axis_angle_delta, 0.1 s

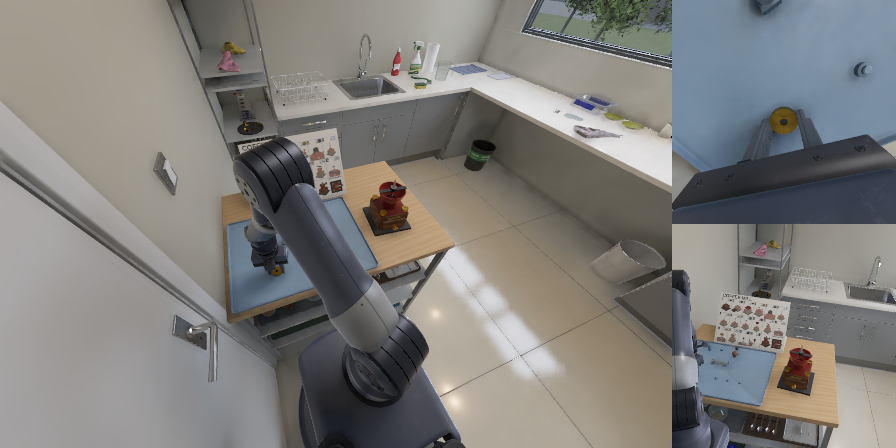R 461 176 17, -1 -1 -100, -26 -97 1, 37. Base. Camera 13 125 747, 60 -24 -76, -38 -93 0

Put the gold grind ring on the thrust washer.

position: 0.1 -0.6 1.1; rotation: 0.39 -0.92 -0.07 0.1; gripper: 2.4
base: 0.0 0.0 0.0
